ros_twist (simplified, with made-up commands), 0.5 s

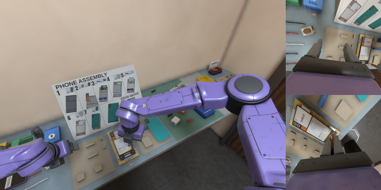R 442 -42 892, 0 0 -100, -46 -89 0, 11. L 455 224 909, 49 -3 -87, 22 -96 15, 70. Base. Camera 132 -18 1450, 73 -17 -66, -22 -97 0

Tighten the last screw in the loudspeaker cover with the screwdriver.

right_twist: {linear: {x: -0.005, y: -0.002, z: -0.002}, angular: {x: 0.00, y: -0.01, z: -1.96}}
right_gripper: {position: 0.000}
left_twist: {linear: {x: 0.000, y: 0.000, z: 0.000}, angular: {x: 0.00, y: 0.00, z: 0.00}}
left_gripper: {position: 0.070}
cmd_vel: {linear: {x: 0.000, y: 0.000}, angular: {z: 0.000}}
